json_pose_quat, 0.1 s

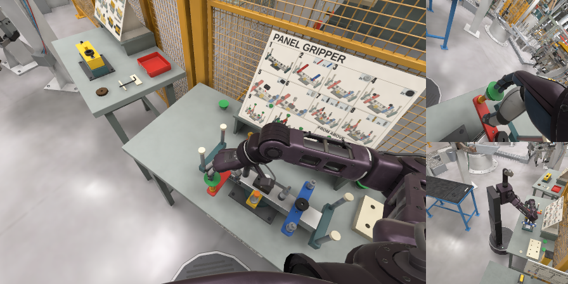R 354 -76 174, 0 2 -100, 25 97 1, 55, tips 12 5 104, 20 73 105, 5 73 105, -8 34 55, -18 33 50. Base. Head -8 55. Camera 122 -13 690, 57 -8 -82, -14 -99 0
{"arm": {"position": [0.354, -0.076, 0.174], "rotation": [0.002, -0.126, -0.992, -0.008], "gripper": 0.055, "thumb": [0.012, 0.005, 0.104], "index": [0.020, 0.073, 0.105], "middle": [0.005, 0.073, 0.105], "ring": [-0.008, 0.034, 0.055], "little": [-0.018, 0.033, 0.050]}, "base": [0.000, 0.000, 0.000], "head": [-0.141, 0.959]}

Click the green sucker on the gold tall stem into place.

{"arm": {"position": [0.358, -0.060, 0.182], "rotation": [0.002, -0.126, -0.992, -0.002], "thumb": [0.013, 0.005, 0.104], "index": [0.020, 0.072, 0.106], "middle": [0.005, 0.073, 0.106], "little": [-0.018, 0.033, 0.049]}, "head": [-0.139, 0.959]}
